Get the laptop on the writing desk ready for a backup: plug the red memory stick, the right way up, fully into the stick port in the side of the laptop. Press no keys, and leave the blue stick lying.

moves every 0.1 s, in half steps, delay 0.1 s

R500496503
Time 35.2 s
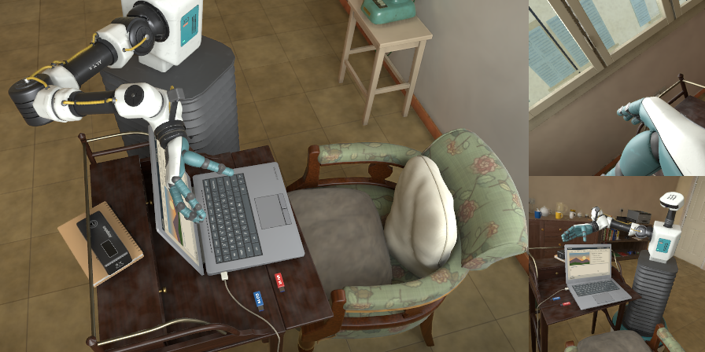C551 R475694396582542460455503411096t515488623i521606624m504606625r487607622l472604602e372684458

Rm500498500
Ri498500500m500481499r500489501l500498501
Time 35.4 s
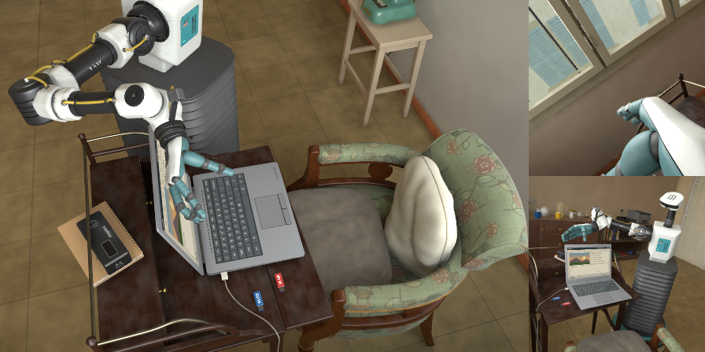C551 R475694396582542460455503411096t515488623i521606624m504606625r487607622l472604602e372683458

Ri496500500m500456485r500458494l502476507
Ri495500500m502445462r502437467l506446496
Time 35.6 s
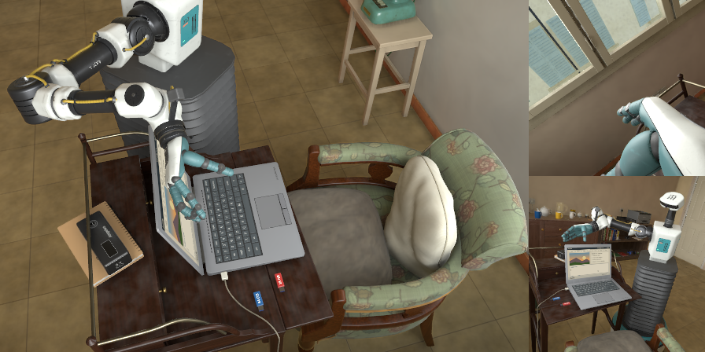C551 R475694396582542460455503411096t515488623i520606624m504593625r487599622l472602603e372683458

Rm502460457r503450448l507440468
Ri498500500m502483470l505463455
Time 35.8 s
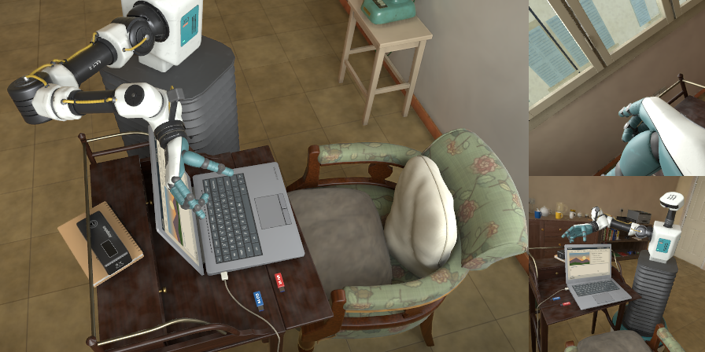C551 R475694396582542460455503411073t515488623i516604624m505547590r489542590l477549597e372683458

Rr501497480l501490465
Rm500499494l500500486
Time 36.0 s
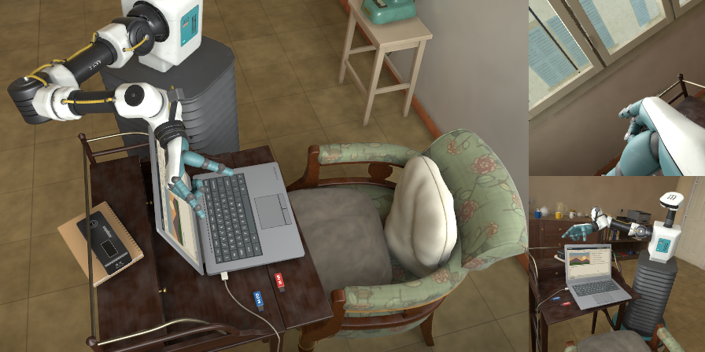C551 R475694396582542460455503411071t515488623i516605624m506544580r490539572l479538570e372683458

Rt500501500i500499500m500500495r500501495l500501494
R500492497503502495500t500512501i500489501
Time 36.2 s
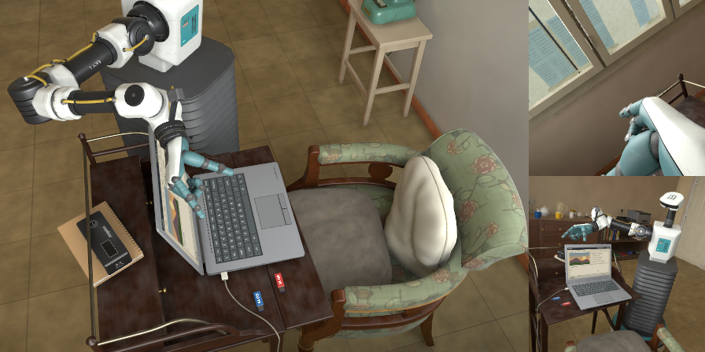C551 R475694396582542460455503411071t515488623i515605624m506543576r490540569l478539562e372683458

R494484488510506490500t500515501i500487501
R488476479518512481500t500513499i500485495
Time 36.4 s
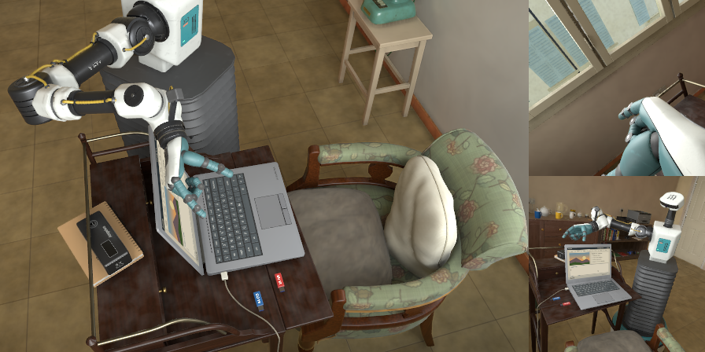C551 R475693395582541460454506411060t515495624i515598625m506543574r490540566l478539560e372683458

R484470471529514474500t500511493i500486487
R484468467533514467500t500513484i500487483
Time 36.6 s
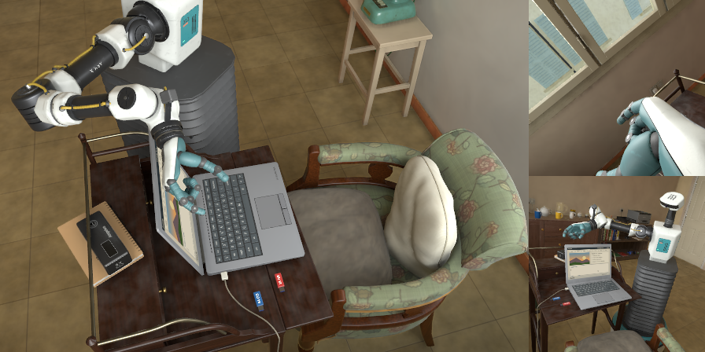C551 R473691392583537459451518415043t515506622i516584619m506543574r490540566l479539560e374690457

R488464465535514464500t501510485i501490489
R493462468537512462500t501510489i501491495
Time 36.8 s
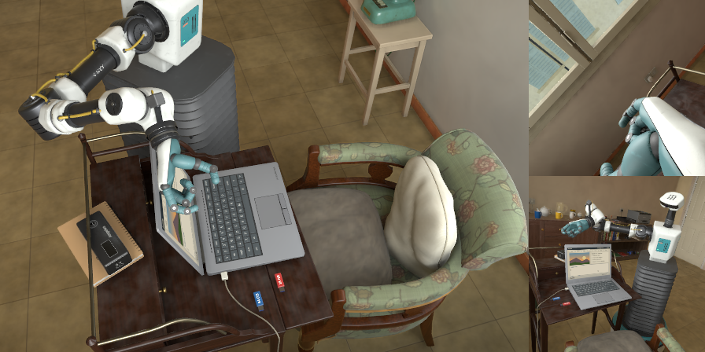C551 R472688388586532460450534420030t516515611i516577609m506543574r490540566l479539560e377696455

R496458468538510461500t500504496i500497499
R499456467535510461500t500504499i500497500
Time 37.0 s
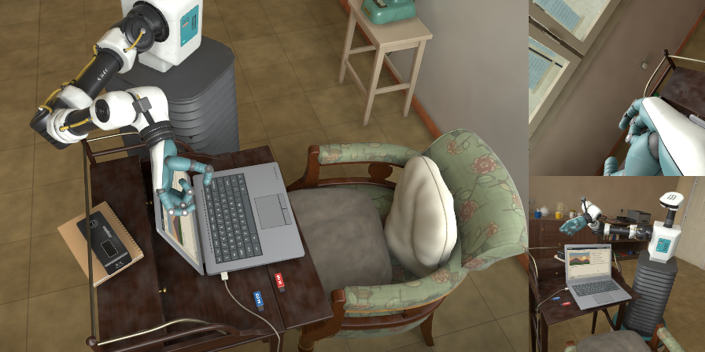C551 R471684385588526461453550428024t516519607i517572608m506543574r490540566l479539560e383701453

R500454468533508460500t500502499i500498499
R503452468533508460500t500508498i501492497m500500498r500500498l500500498
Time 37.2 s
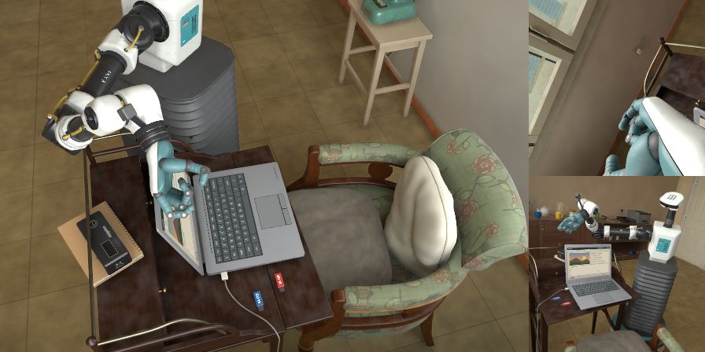C551 R472680381590519461458564436022t516520607i517572608m506543574r490540566l479539560e389704452

R506452467535508461500t500501499i500497499m500501500r500500499l501500500
R515452469535508461500t501507498i501493498m500500498r500500498l501500498
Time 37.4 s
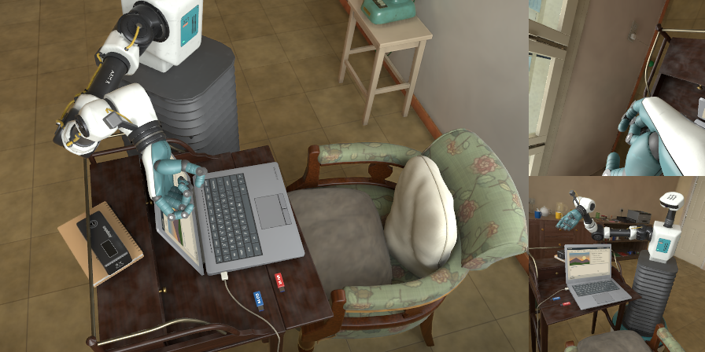C551 R472675378591512460466576445016t516524605i517567606m506544573r490540565l479539559e395704450

R522454472535508461500t500499501i499503502m500500501r500500501l500500501
R530458475535506461500t500499501
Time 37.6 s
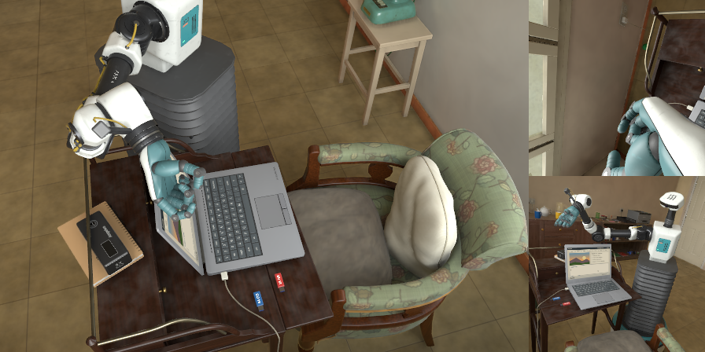C551 R474671375591505459475586455014t517526605i518566606m506543573r490540565l479539558e403703449

R538458478537506462500
R550462482537506462500i500502500
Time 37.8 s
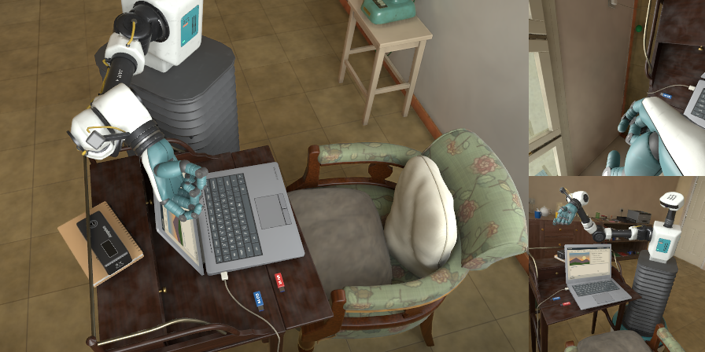C551 R477668373591500458484592464017t516524606i517570608m506543574r490540566l479539559e406702448

R564466486537506462500
R580474491538506463500
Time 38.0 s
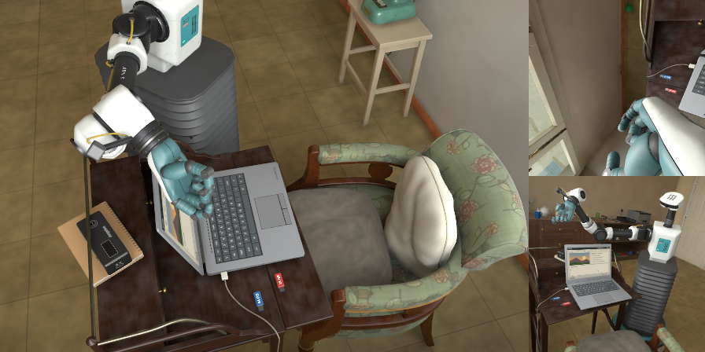C551 R483664370589493456498598479018t516523606i517571608m506543574r490540566l478539560e417697448

R592480494538506463500
R606492499535508464500
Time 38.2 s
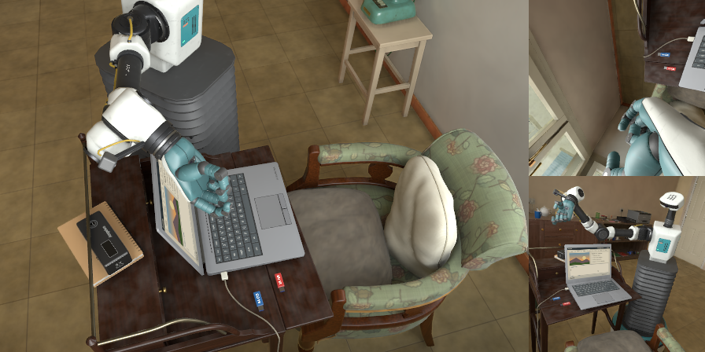C551 R490662369588489454506599489019t516523606i517571608m506543574r490540566l478539560e421695448

R618504503534508463500
R622518508531508463500
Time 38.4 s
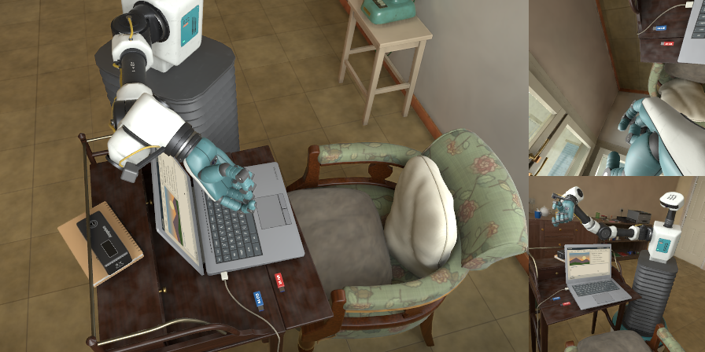C551 R503662368584483449521598503019t516523606i517571608m506543574r490540566l478539560e431691450

R620528511528508464500
R616542513527508463500
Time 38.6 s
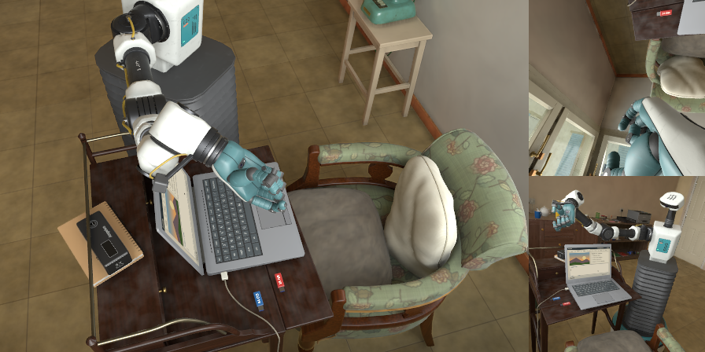C551 R512664369582480446530595510019t516523606i517571608m506543574r490540566l478539560e435691451

R612550516525510461500
R607562519526510460500
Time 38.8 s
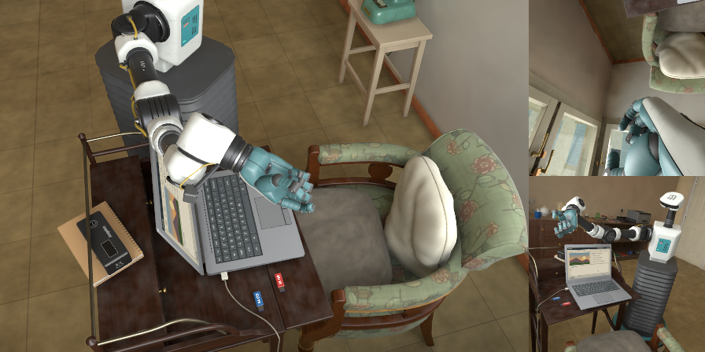C551 R526669369576474440545587519019t516523606i517571608m506543574r490540566l478539560e443695454

R600568522526512457500
R584572520524512456500
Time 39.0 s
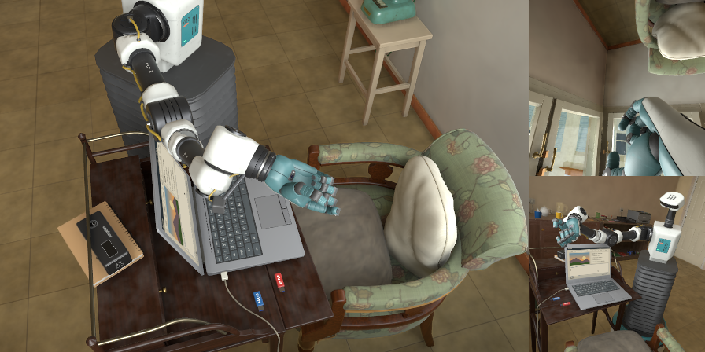C551 R536676371570469435557578524019t516523606i517571608m506543574r490540566l478539560e448700456

R569574520524516456500
R549574518526518457500
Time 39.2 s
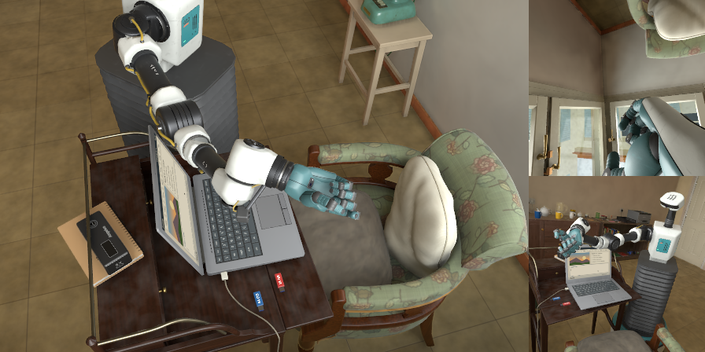C551 R543683372561465429570566527019t516523606i517571608m506543574r490540566l478539560e452706459

R536574515526520457500
R519574511526522460500
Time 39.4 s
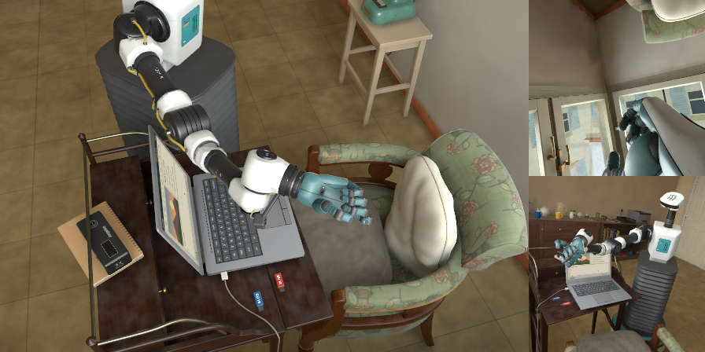C551 R547691373551464422580553528019t516523606i517571608m506543574r490540566l478539560e455713462

R507576507528524464500
R495576504529528466500
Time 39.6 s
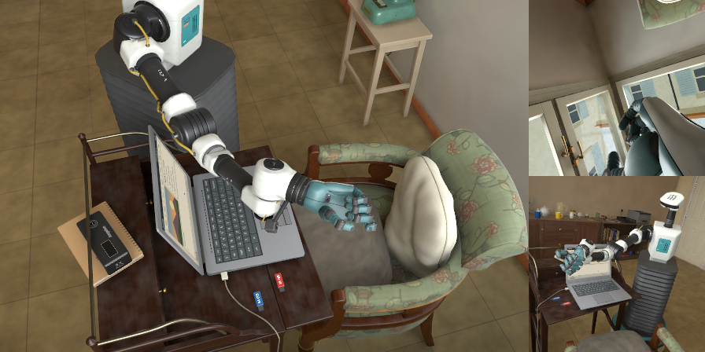C551 R548697373543465417586543527019t516523606i517571608m506543574r490540566l478539560e456715464

R489576502530530468500
R483574500531528473500
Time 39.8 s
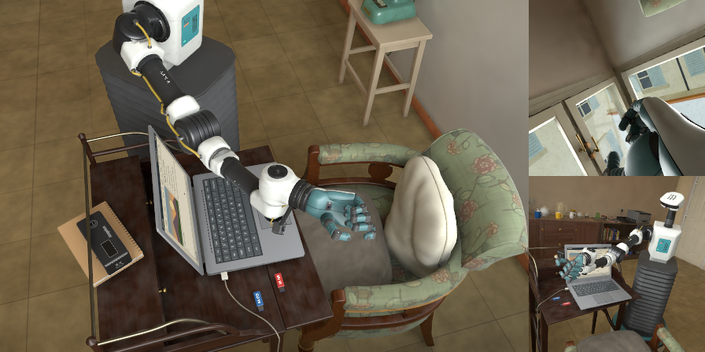C551 R546707372529471409594528521019t516523606i517571608m506543574r490540566l478539560e459723469

R480566501531526480500
R476556500529524484500e513524526
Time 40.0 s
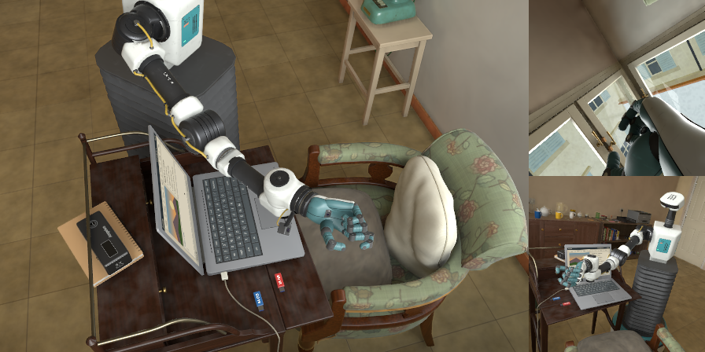C551 R545715371519479404597519515019t516523606i517571608m506543574r490540566l478539560e460726472

R477550501528522488500e507516517
R482546504527518490500e505510511
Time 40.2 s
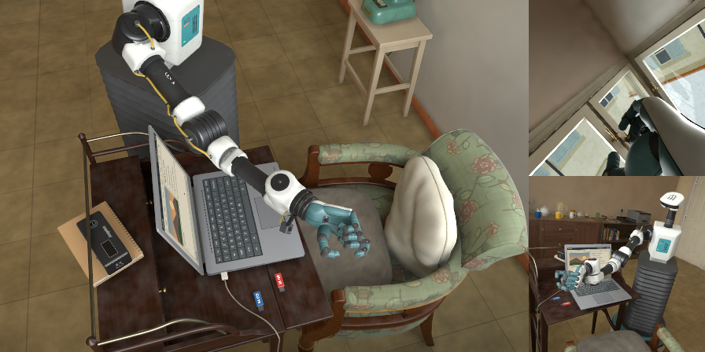C551 R542721370511488401599513509019t516523606i517571608m506543574r490540566l478539560e462728475

R482540502524516490500e504504508
R482546502529516491500
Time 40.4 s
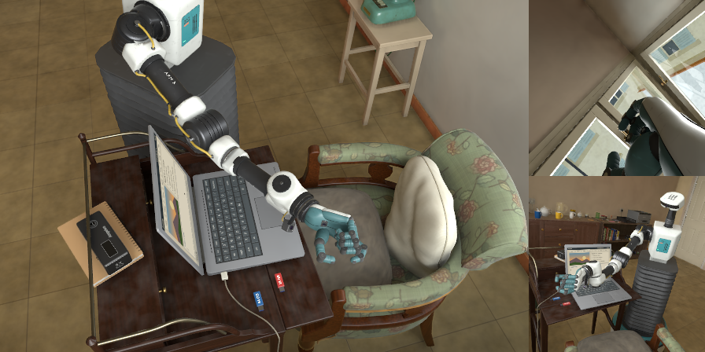C551 R541726370505496400599509505019t516523606i517571608m506543574r490540566l478539560e462729475

R479554502535518493500
R479556502541518495500
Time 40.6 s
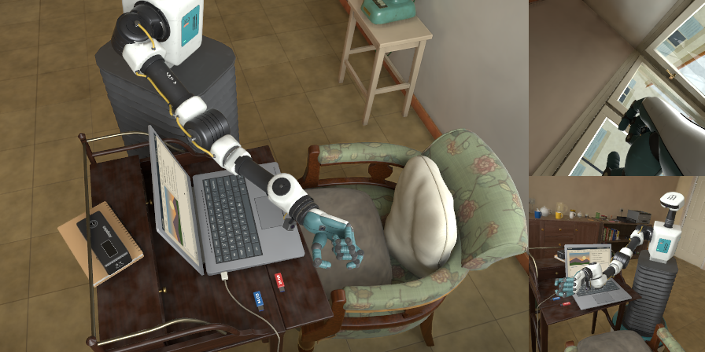C551 R539732370500507400600506500019t516523606i517571608m506543574r490540566l478539560e463729477

R479560505545516495500
R478562507550514496500
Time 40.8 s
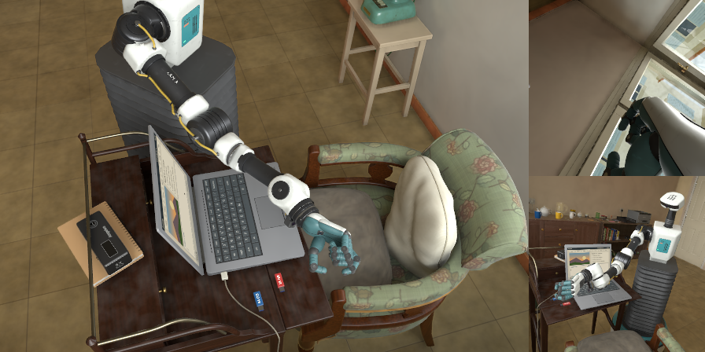C551 R537739370494522402600505495019t516523606i517571608m506543574r490540566l478539560e465728478

R477560508550510496500
R476554510551508497500
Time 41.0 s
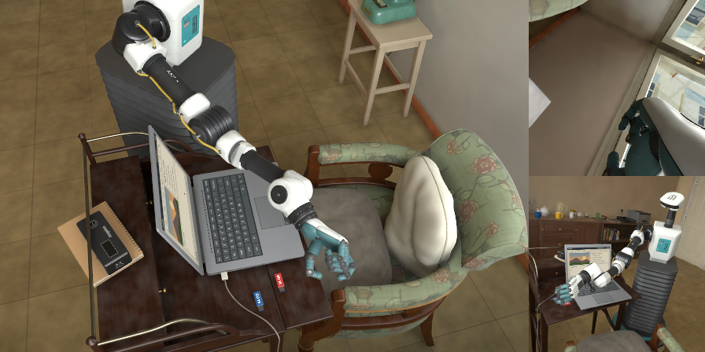C551 R535744370492533406600505493019t516523606i517571608m506543574r490540566l478539560e465728478

R471550509551504497500
R467548511551502497500
